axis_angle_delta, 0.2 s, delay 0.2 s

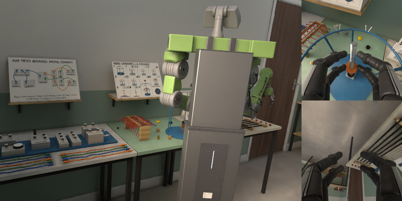R 429 -519 303, 35 -31 -88, 53 84 -9, 39, tips 18 -28 147, 18 27 146, -18 27 146, -18 -27 146. L 519 47 250, 45 59 -67, 80 -60 0, 20, tips 19 18 146, 18 -18 146, -18 -19 147, -18 19 147. Base. Camera -1236 337 639, 98 -1 -22, 0 -100 7

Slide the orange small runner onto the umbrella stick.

right position: 0.0 0.0 0.0; thumb: 0.0 0.0 0.0; index: 0.0 0.1 0.1; middle: 0.0 0.1 0.1; ring: 0.0 -0.1 0.1
left position: 0.0 0.0 -5.6; rotation: -0.78 0.63 0.00 0.5; gripper: 2.0; thumb: 0.0 0.0 0.0; index: 0.0 0.0 0.0; middle: 0.0 2.7 -1.1; ring: 0.0 -2.7 -1.2
base: 0.0 0.0 0.0
